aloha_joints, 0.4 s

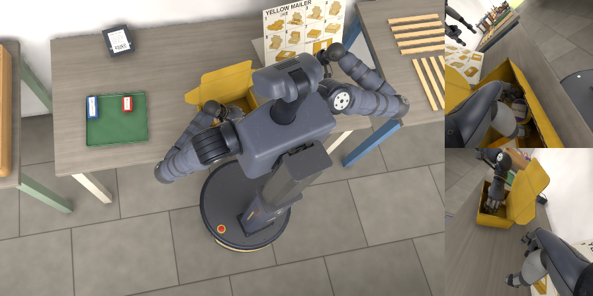R joints -41 59 34 138 85 -69 -31, 302 -298 178, -2 0 -100, 56 83 -1, 49, tips 15 3 125, 15 90 126, 6 44 74, -10 40 66, -21 39 60. L joints 11 30 -54 121 47 -70 -35, 274 6 21, 0 0 -100, 6 100 0, 65, tips 15 -6 124, 21 -86 125, 4 -86 125, -13 -87 122, -27 -89 109. Torso joints 741. Base. Camera -282 426 1534, 29 -20 -94, -42 -90 6
[0.185, 0.518, -0.937, 2.105, 0.817, -1.216, -0.602, 0.68, 0.015, -0.006, 0.124, 0.021, -0.086, 0.125, 0.004, -0.086, 0.125, -0.013, -0.087, 0.122, -0.027, -0.089, 0.109, -0.714, 1.022, 0.599, 2.409, 1.486, -1.197, -0.541, 0.51, 0.015, 0.003, 0.125, 0.015, 0.090, 0.126, 0.006, 0.044, 0.074, -0.010, 0.040, 0.066, -0.021, 0.039, 0.060, 0.741, 0.000, 0.000, 0.000]

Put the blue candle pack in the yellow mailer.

[0.239, 0.514, -0.914, 2.214, 0.847, -1.327, -0.509, 0.68, 0.015, -0.006, 0.124, 0.021, -0.085, 0.125, 0.004, -0.087, 0.125, -0.013, -0.085, 0.122, -0.028, -0.087, 0.109, -0.714, 1.022, 0.599, 2.408, 1.486, -1.197, -0.541, 0.51, 0.015, 0.003, 0.125, 0.015, 0.091, 0.126, 0.006, 0.044, 0.074, -0.010, 0.040, 0.066, -0.021, 0.039, 0.060, 0.741, 0.000, 0.000, 0.000]
